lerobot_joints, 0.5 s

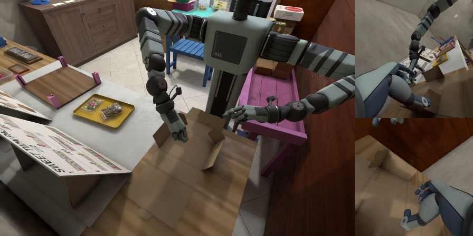R joints 110 18 57 79 23 -22 -75, 575 7 878, -2 8 -100, 44 90 6, 29, tips 13 11 91, 13 68 92, 5 36 62, -8 34 56. L joints 101 83 63 126 3 -17 -91, 433 153 930, 19 -63 -76, -52 59 -62, 48, tips 12 2 104, 13 -80 104, 5 -37 62, -8 -34 56. Torso joints 650. Base. Camera 911 186 1380, -60 -33 -73, -51 86 3
{"right_j1.pos": 109.7, "right_j2.pos": 17.8, "right_j3.pos": 56.9, "right_j4.pos": 78.7, "right_j5.pos": 22.9, "right_j6.pos": -22.3, "right_j7.pos": -75.1, "right_grip.pos": 36, "right_thumb_x.pos": 12.8, "right_thumb_y.pos": 10.7, "right_thumb_z.pos": 90.6, "right_index_x.pos": 12.9, "right_index_y.pos": 67.6, "right_index_z.pos": 91.6, "right_middle_x.pos": 5.3, "right_middle_y.pos": 36.4, "right_middle_z.pos": 62.5, "right_ring_x.pos": -8.4, "right_ring_y.pos": 33.7, "right_ring_z.pos": 55.7, "left_j1.pos": 101.0, "left_j2.pos": 82.7, "left_j3.pos": 62.8, "left_j4.pos": 126.2, "left_j5.pos": 2.8, "left_j6.pos": -16.5, "left_j7.pos": -90.7, "left_grip.pos": 59, "left_thumb_x.pos": 12.4, "left_thumb_y.pos": 1.8, "left_thumb_z.pos": 103.6, "left_index_x.pos": 12.5, "left_index_y.pos": -80.4, "left_index_z.pos": 104.4, "left_middle_x.pos": 5.3, "left_middle_y.pos": -36.7, "left_middle_z.pos": 62.3, "left_ring_x.pos": -8.3, "left_ring_y.pos": -33.7, "left_ring_z.pos": 55.8, "t1.pos": 649.6, "forward.pos": 0.0, "left.pos": 0.0, "turn_left.pos": 0.0}

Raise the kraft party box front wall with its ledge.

{"right_j1.pos": 109.6, "right_j2.pos": 11.2, "right_j3.pos": 52.2, "right_j4.pos": 65.4, "right_j5.pos": 19.4, "right_j6.pos": -40.5, "right_j7.pos": -87.5, "right_grip.pos": 36, "right_thumb_x.pos": 12.7, "right_thumb_y.pos": 10.7, "right_thumb_z.pos": 90.6, "right_index_x.pos": 12.9, "right_index_y.pos": 67.5, "right_index_z.pos": 91.3, "right_middle_x.pos": 4.9, "right_middle_y.pos": 36.4, "right_middle_z.pos": 62.4, "right_ring_x.pos": -8.3, "right_ring_y.pos": 33.7, "right_ring_z.pos": 56.3, "left_j1.pos": 97.5, "left_j2.pos": 79.9, "left_j3.pos": 60.4, "left_j4.pos": 116.8, "left_j5.pos": -6.9, "left_j6.pos": -40.1, "left_j7.pos": -100.9, "left_grip.pos": 59, "left_thumb_x.pos": 12.7, "left_thumb_y.pos": 2.2, "left_thumb_z.pos": 104.2, "left_index_x.pos": 12.5, "left_index_y.pos": -80.5, "left_index_z.pos": 104.3, "left_middle_x.pos": 5.3, "left_middle_y.pos": -36.7, "left_middle_z.pos": 61.6, "left_ring_x.pos": -8.3, "left_ring_y.pos": -34.4, "left_ring_z.pos": 55.3, "t1.pos": 649.6, "forward.pos": 0.0, "left.pos": -0.1, "turn_left.pos": 0.0}
